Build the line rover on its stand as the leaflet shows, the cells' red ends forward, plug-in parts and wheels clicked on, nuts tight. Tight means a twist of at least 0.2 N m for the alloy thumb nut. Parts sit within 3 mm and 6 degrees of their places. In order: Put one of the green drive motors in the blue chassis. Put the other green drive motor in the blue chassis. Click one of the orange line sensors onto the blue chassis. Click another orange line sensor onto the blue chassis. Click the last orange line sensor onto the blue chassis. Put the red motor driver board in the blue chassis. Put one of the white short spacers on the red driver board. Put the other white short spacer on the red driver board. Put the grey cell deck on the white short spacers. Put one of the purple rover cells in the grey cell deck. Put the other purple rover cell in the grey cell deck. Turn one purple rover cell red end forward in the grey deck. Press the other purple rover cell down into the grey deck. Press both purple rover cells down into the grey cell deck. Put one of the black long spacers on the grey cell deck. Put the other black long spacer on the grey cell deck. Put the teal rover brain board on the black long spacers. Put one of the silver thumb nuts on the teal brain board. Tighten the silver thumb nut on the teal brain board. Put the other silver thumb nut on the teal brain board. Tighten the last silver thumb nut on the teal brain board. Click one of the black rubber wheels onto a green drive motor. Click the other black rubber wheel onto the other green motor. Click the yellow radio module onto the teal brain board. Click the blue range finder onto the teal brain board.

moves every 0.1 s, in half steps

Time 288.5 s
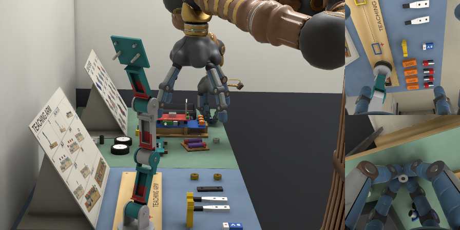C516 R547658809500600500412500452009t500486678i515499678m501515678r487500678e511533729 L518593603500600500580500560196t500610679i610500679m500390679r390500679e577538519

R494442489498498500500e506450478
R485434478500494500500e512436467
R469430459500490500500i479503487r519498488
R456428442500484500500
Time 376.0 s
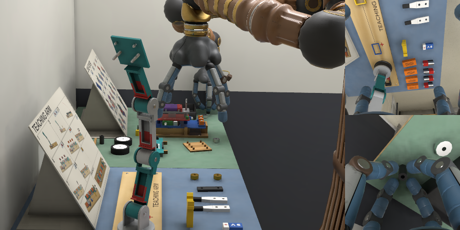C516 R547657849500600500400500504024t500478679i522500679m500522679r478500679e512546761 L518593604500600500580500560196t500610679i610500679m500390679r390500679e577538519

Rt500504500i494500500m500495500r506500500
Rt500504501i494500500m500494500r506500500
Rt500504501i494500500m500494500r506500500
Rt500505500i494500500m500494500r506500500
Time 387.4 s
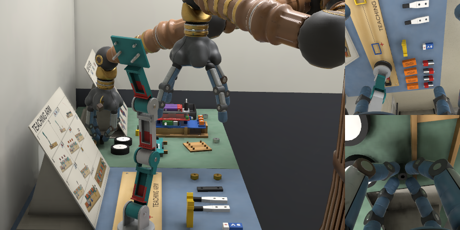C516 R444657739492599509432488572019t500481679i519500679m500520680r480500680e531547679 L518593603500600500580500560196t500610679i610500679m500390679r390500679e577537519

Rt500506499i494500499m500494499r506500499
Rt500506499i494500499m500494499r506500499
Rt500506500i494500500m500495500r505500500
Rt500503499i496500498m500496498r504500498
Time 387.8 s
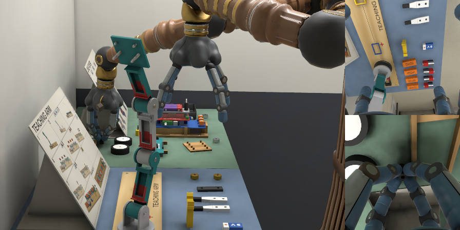C516 R444656739492599509432488572011t500486680i515500680m500517680r484500680e531547679 L518593603500600500580500560196t500610679i610500679m500390679r390500679e577537519

Rt500508495i487500492m500487492r512500493
Rt500513490i480500486m500479486r520500487
Rt500515490i478500485m500478486r521500486
Ri479500487m500480487
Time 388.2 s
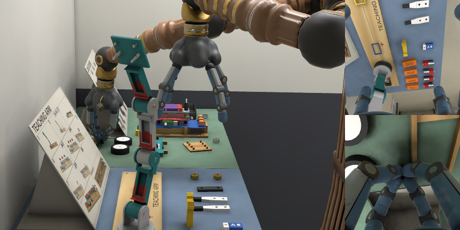C516 R444657739492599509432488572009t500486678i514500678m500515678r485499678e531547679 L518593603500600500580500560196t500610679i610500679m500390679r390500679e577537519

hold
hold
R502478502
R502456502
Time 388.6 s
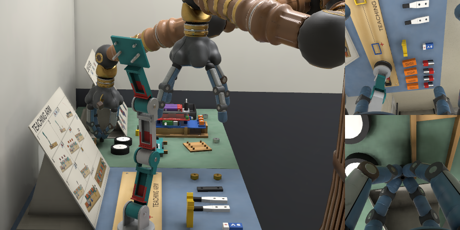C516 R444653739492599509432487572009t500486678i514500678m500515678r486499678e531547678 L518593603500600500580500560196t500610679i610500679m500390679r390500679e577537519

R502444502e498466498
R504442501e498468498
R506456501498502500500e500480498
R512472500498506500500e503486495
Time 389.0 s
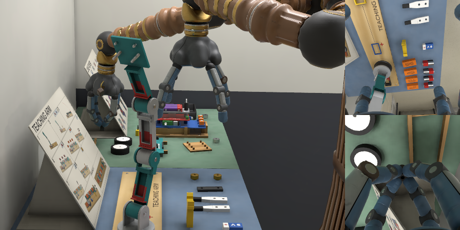C516 R445643739491599509433488573009t500486678i514500678m500515678r486499678e532539676 L518593603500600500580500560196t500610679i610500679m500390679r390500679e577537519

R527474501500512498500
R543472500498518498500
R551470498498522498500
R553468500498522498500
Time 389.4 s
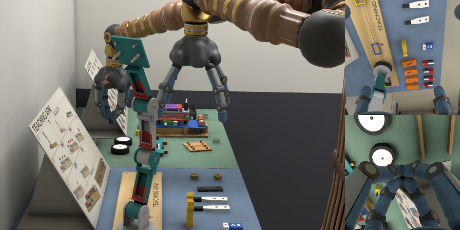C516 R454637738493599508444489582009t500486678i514500678m500515678r486499678e536535671 L518593603500600500580500560196t500610679i610500679m500390679r390500679e577537519

R554470503498522498500e517474482
R551470508498522498500
R550472514498520498500
R549470523500520498500
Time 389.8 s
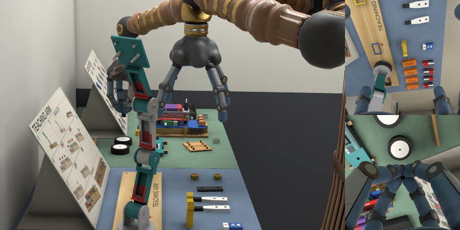C516 R465631740494600507458491590009t500486678i514500678m500515678r486499678e541528667 L518593603500600500580500560196t500610679i610500679m500390679r390500679e576537519

R552470534499522496500e502480500
R554468546497524496500e495476507
R559468568498526498500e487476517
R564466585498526498500e480478524
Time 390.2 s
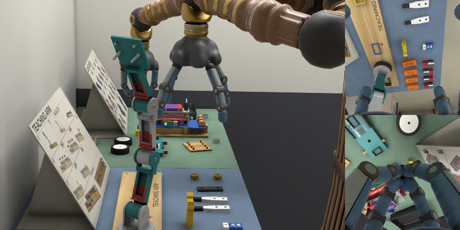C516 R478624751497600507476493597009t500486678i514500678m500515678r486499678e541523667 L518593603500600500580500560196t500610679i610500679m500390679r390500679e576537519

R564464593497526496500e472476534
R562468594499526496500e469480539
R554478585500524498500
R547488572500520498500
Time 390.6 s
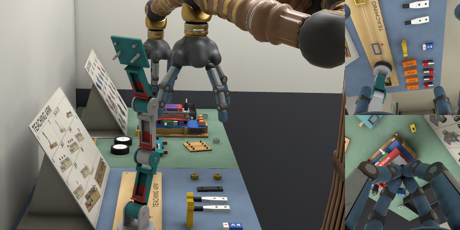C516 R491618770499600506494494600009t500486678i514500678m500515678r486499678e535517675 L518593603500600500580500560196t500610679i610500679m500390679r390500679e577537519

R532502549500512498500
R518514527502506498500
R509512513
hold
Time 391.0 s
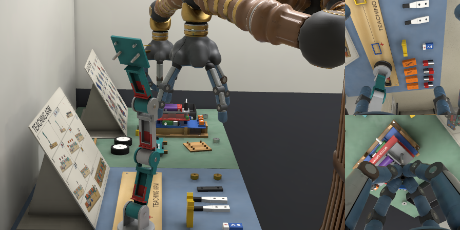C516 R494620775500600506499494600009t500486678i514500678m500515678r486499678e532520679 L518593603500600500580500560196t500610679i610500679m500390679r390500679e577537519

hold
hold
R500502502
R498506500498500500500
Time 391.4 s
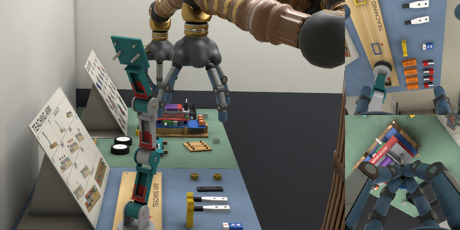C516 R494620775500600506499494600009t500486678i514500678m500515678r486499678e532520679 L518593603500600500580500560196t500610679i610500679m500390679r390500679e577537519

R498508500
R500508502
R502508502
R504508501i479500486m500481489r519500488
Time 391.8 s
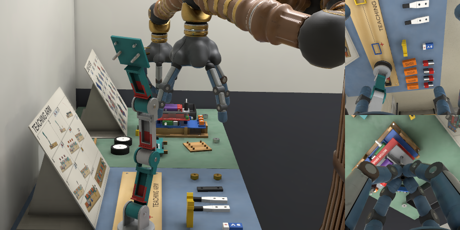C516 R494622775500600506499494600009t500486678i514500678m500515678r486499678e531521679 L518593603500600500580500560196t500610679i610500679m500390679r390500679e577537519

R505508503e497500505
R503510504
R502510502
R502508502
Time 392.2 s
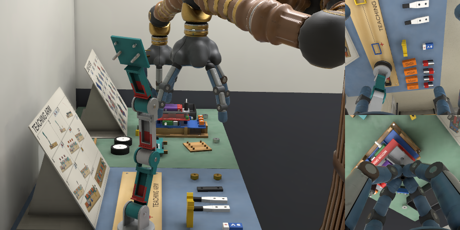C516 R494624775500600505499495600009t500486678i514500678m500515678r485499678e531521680 L518593603500600500580500560196t500610679i610500679m500390679r390500679e577537519

hold
hold
hold
R503514504
R502528502
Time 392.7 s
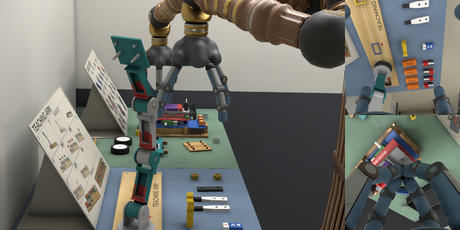C516 R494626775500600506499494600009t500486678i514500678m500515678r485499678e531522680 L518593603500600500580500560196t500610679i610500679m500390679r390500679e577537519

R500534502
R502530502
R502524502
R502516502
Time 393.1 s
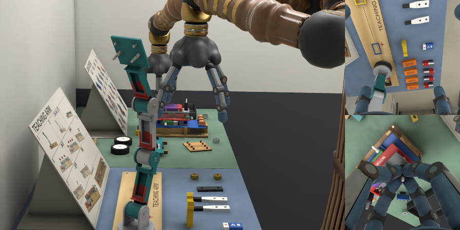C516 R494633775501600506499494600009t500486678i514500678m500515678r485499678e530527680 L518593603500600500580500560196t500610679i610500679m500390679r390500679e577537519

R502508502
Rt500511493i484500490m500485491r515500491
Rt500504498i494500497m500495497r505500497
Rt500499500i501500500m500501500r499500500
Rt500499500i501500500m500501500r499500500
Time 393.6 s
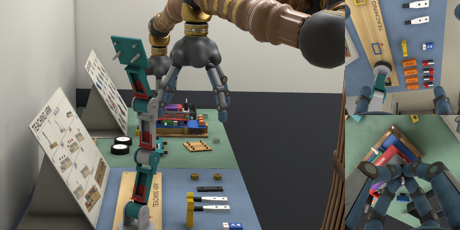C516 R494634775500600506499494600011t500485679i515500679m500516678r484499678e530528680 L518593603500600500580500560196t500610679i610500679m500390679r390500679e577537519

Rt500498500i502500500m500501500r499500500
Rt500498499i502500499m500502499r498500499
Rt500494500i505500500m500505500r495500500
Ri505500500m500506500r494500500
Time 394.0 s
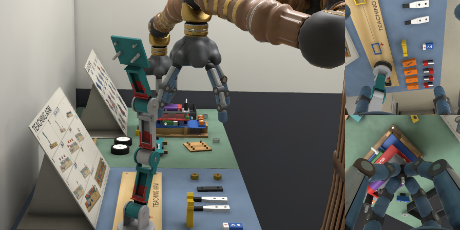C516 R494634775500600506499494600019t500480678i519500678m500520678r481499678e530528680 L518593603500600500580500560196t500610679i610500679m500390679r390500679e577537519

Rm500504501r496500501
hold
hold
hold
R502478502i501500500e500482502
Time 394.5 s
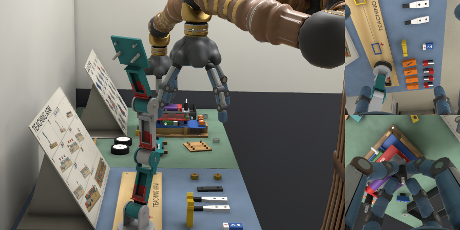C516 R494633775501600506499494600025t500478679i522500678m500523679r478499679e530528680 L518593603500600500580500560196t500610679i610500679m500390679r390500679e577537519

R502456502
R504450497500498500500
R504456491500494500500
R501472473498482498500
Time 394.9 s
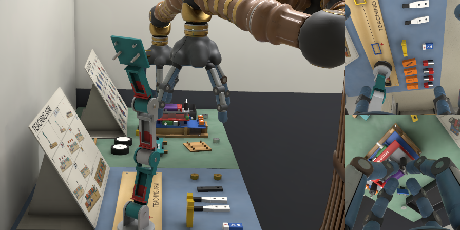C516 R494623773500600505495495600025t500478679i522500678m500523679r478499679e532522678 L518593603500600500580500560196t500610679i610500679m500390679r390500679e577537519

R499492453498472498500t500497500i503500500m500503500r497501500e525486471
R501508443498466498500t500491500i509500500m500508500r492501500e528492468
R500514441498464498500t500486500i514500500m500513500r486500500e527500470
R501520443498464498500t500483500i517500500m500517500r483500500
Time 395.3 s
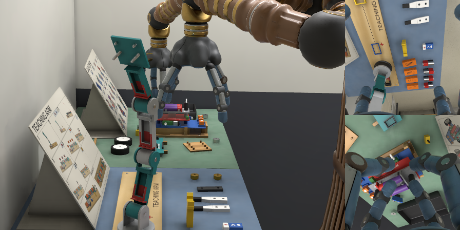C516 R493625760500600504468496595045t500467679i532500678m500532679r468500679e538519672 L518593603500600500580500560196t500610679i610500679m500390679r390500679e577537519

R501522443496464499500t500483500i518500501m500518500r482500500
R501524443496466499500t500483500i518500501m500519500r481500500
R501526445498466500500t500485500i517500500m500517500r483500500e523510475
R501530445498466500500e522510477
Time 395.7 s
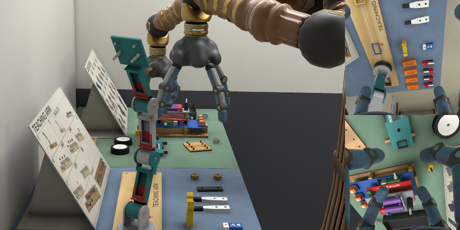C516 R493631747500600502444498583087t500446679i553500679m500553679r447500679e544521665 L518593603500600500580500560196t500610679i610500679m500390679r390500679e576537519

R500532447496468501500e522514477
R501538453498472500500e517522482
R500542461498476500500
R501542473498484500500
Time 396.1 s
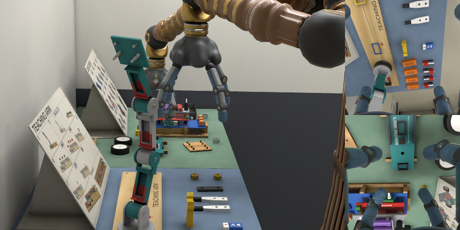C516 R492640736500600501428500570093t500444679i557500678m500557679r443500679e548525660 L518593603500600500580500560196t500610679i610500679m500390679r390500679e576537519

R504538489498492500500
R504522497
hold
hold
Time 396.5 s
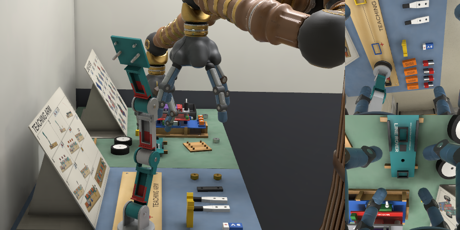C516 R492644735500600500427500568093t500444679i557500678m500557679r443500679e548529660 L518593603500600500580500560196t500610679i610500679m500390679r390500679e576537519

hold
R500514502
R500532500e493520506
R500544502e489530508
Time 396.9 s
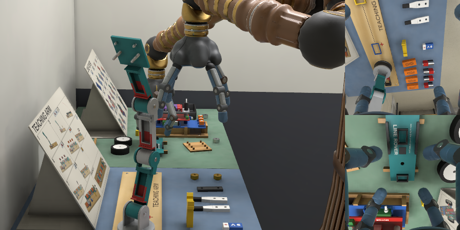C516 R492649735500600500427500568093t500444679i557500678m500557679r443500679e547531660 L518593603500600500580500560196t500610679i610500679m500390679r390500679e576537519

R500546502e491530506
R500540502
R504534501
R502526500
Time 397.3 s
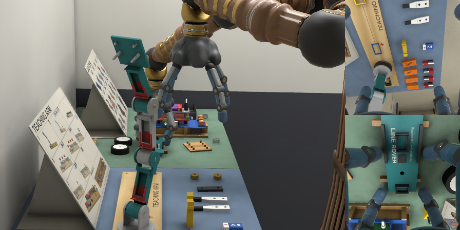C516 R492658735500600500427500568093t500444679i557500678m500557679r443500679e546537661 L518593603500600500580500560196t500610679i610500679m500390679r390500679e576537519

R502518502
R502510502
hold
hold
Rt500503500i498500500m500498500r502500500
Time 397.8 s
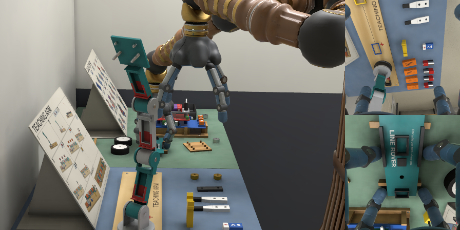C516 R492660735500600500427500568093t500444679i557500678m500557679r443500679e546539662 L518593603500600500580500560196t500610679i610500679m500390679r390500679e576537519

Rt500508500i492500500m500492500r508500500
Rt500511500i489500500m500489500r511500500
Rt500502500i497500500m500497500r503500500
Rt500504498i494500498m499494498r506500498
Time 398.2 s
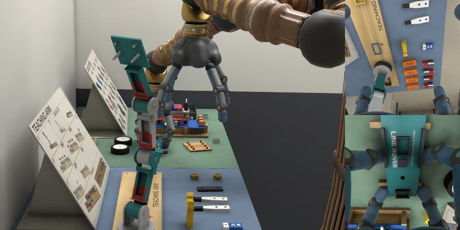C516 R492660735500600500427500568082t500449679i552500679m501551679r449499679e546539662 L518593603500600500580500560196t500610679i610500679m500390679r390500679e576537519

Rt500508497i488499496m499488496r511501496
Rt500509497i487499496m499487496r513501496
Ri488498497r511502497
Ri489496497m497490497
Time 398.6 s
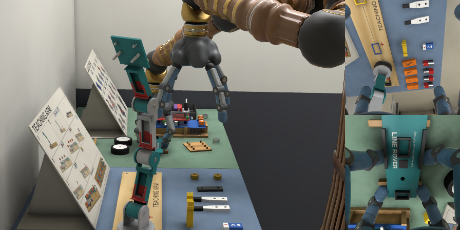C516 R492660735500600500427500568076t500452678i549502678m502548678r452498678e546539662 L518593603500600500580500560196t500610679i610500679m500390679r390500679e576537519

Ri489495497r509505498
Ri489494497
R503496504m496491498
R503478504
R503454504500502500500i489493497m495491498r509506497
R506426507500506500500e507450494
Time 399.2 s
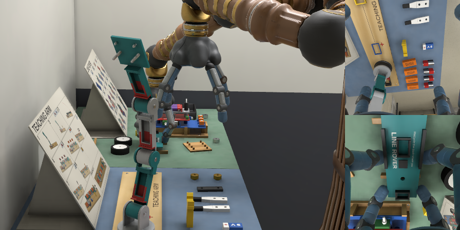C516 R492653735500600500428500569076t500452678i549502678m502548678r452498678e546536661 L518593603500600500580500560196t500610679i610500679m500390679r390500679e576537519

R511408516500516500500e502436502
R523406532500534498500i489492497m494491497e501438504
R532416549500552498500e494446511
R539440562500562500500e487464517
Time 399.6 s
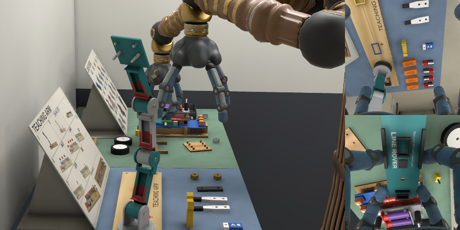C516 R497634743499600500452500588076t500451678i550501678m502548678r452498678e547522661 L518593603500600500580500560196t500610679i610500679m500390679r390500679e576537519

R541456563500566500500i489491496r509507497e482474522
R541468561500566498500e478480525
R541474563500566498500e477488525
R543476563500566500500e477490525
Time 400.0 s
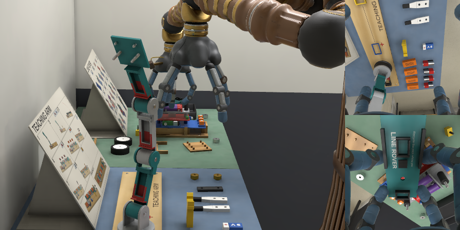C516 R506627756500600500502500600077t500451678i550501678m502548678r452498678e543517667 L518593603500600500580500560196t500610679i610500679m500390679r390500679e576537519

R543478561500566500500i489491497m493492498e474488532
R541480561500566500500e472490534
R541482561500564498500e472494532
R538488558500560498500m492491498r509508498e472498532
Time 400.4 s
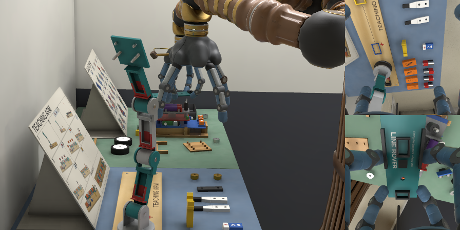C516 R515623769500600500550500586077t500451678i550501678m502548678r452499678e537514674 L518593603500600500580500560196t500610679i610500679m500390679r390500679e577537519

R535494550502552500500e476504531
R526506536502536500500
R515514522500520500500
R508510509500508500500m491491497r509508497
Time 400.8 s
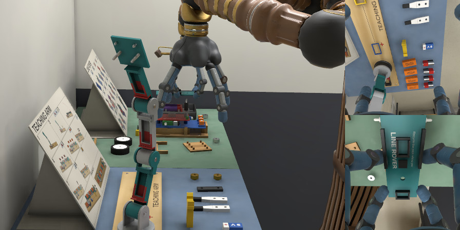C516 R520625776500600500570500572077t500451678i550501678m502548678r452499678e532515680 L518593603500600500580500560196t500610679i610500679m500390679r390500679e577537519

hold
R502500502
hold
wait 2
R500504502
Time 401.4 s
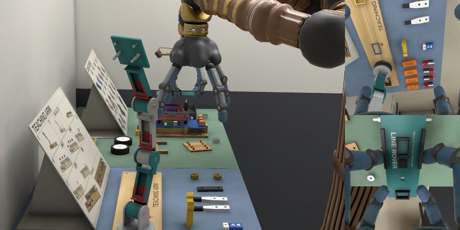C516 R520625776500600500570500572077t500451678i550501678m502548678r452499678e532516680 L518593603500600500580500560196t500610679i610500679m500390679r390500679e577537519

R498510500m490491497r509509497
R498514500
R500512500
R502510502
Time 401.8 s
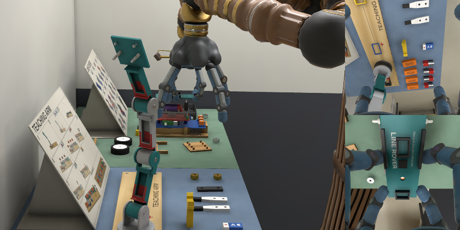C516 R519628775500600500570500572077t500451678i550501678m501548678r451499678e531518680 L518593603500600500580500560196t500610679i610500679m500390679r390500679e577537519

R502508502
R502508502
R502510502
R503510504
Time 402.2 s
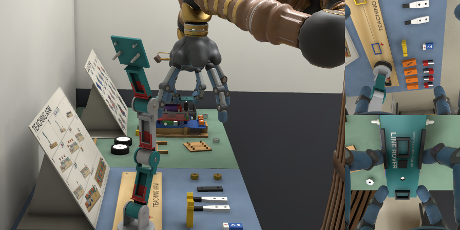C516 R519630775500600500570500572077t500451678i550501678m501548678r451499678e531519680 L518593603500600500580500560196t500610679i610500679m500390679r390500679e577537519

R503506504
R502502502
hold
R502500502
hold
R502500502
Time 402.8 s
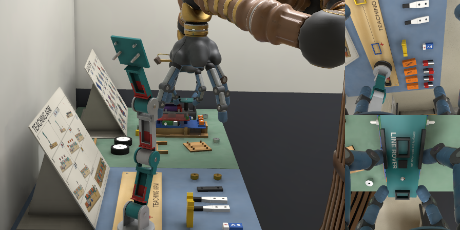C516 R519631775500600500570500572077t500451678i550501678m501548678r451499678e531520680 L518593603500600500580500560196t500610679i610500679m500390679r390500679e577537519

R502506502
R502510502
R502508502
Rt501505499i492496498m496493498r508504498
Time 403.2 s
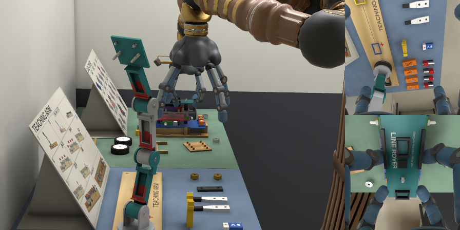C516 R519633775500600500570500572077t500451678i550501678m501548678r451499678e530521681 L518593603500600500580500560196t500610679i610500679m500390679r390500679e577537519

Rt500502499i497498499m498498499r503502499
Rt500499500i501500500m500501500r499500500
Rt500499500i501499500m499501500r498501500
Rt500498500i502499500m499502500r498501500
Rt500497500i502499500m499503500r497501500
Rt500495500i505499500m499506500r495501500
Rt500495500i506498500m498506500r494501500
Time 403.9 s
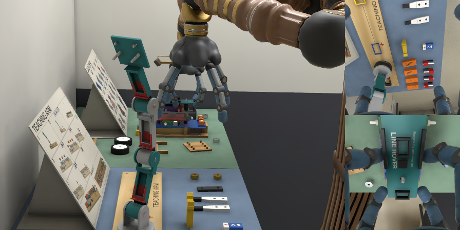C516 R519633775500600500570500572086t500447678i553501678m502552678r447499678e530522680 L518593603500600500580500560196t500610679i610500679m500390679r390500679e577537519

Ri504499501m499505501r496501501
Ri501499501
Rt500499501
hold
Rm499500500
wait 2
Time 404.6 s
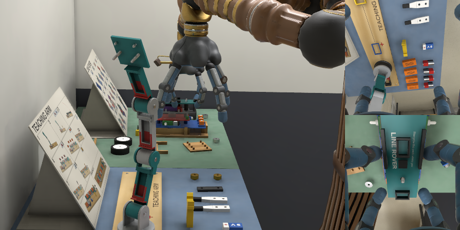C516 R519633775500600500570500572095t500443679i557500679m500557679r443500679e530522680 L518593603500600500580500560196t500610679i610500679m500390679r390500679e577537519

R503486504e502486500
R503472504e504476499
R502468502
R502472500
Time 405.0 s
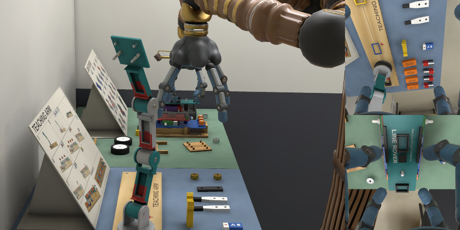C516 R519627775500600500570500572095t500443679i557500679m500557679r443500679e531517680 L518593603500600500580500560196t500610679i610500679m500390679r390500679e577537519

R502474500500498500500
R504474499500494500500t500503500i497500500m500497500r503500500
R507476493500482500500t500509500i492500500m500491500r509500500
R511480484500468500500t500513500i488500500m500488500r512500500e518484486
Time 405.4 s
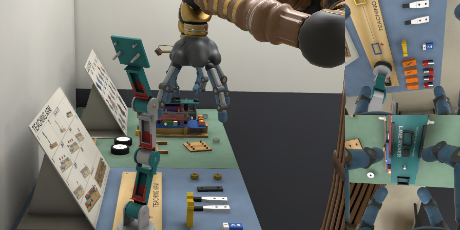C516 R520622774499600501562500579084t500449679i552500679m500552679r448500679e533514678 L518593603500600500580500560196t500610679i610500679m500390679r390500679e577537519

R515484473500452500500t500513500i488500500m500488500r512500500e525486474
R518488466500440500500t500513500i488500500m500487500r513500500e532488465
R519494462500434498500t500513500i488500500m500487500r513500500e533492463
R519498463500432498500t500513500i488500500m500487500r513500500e532498465
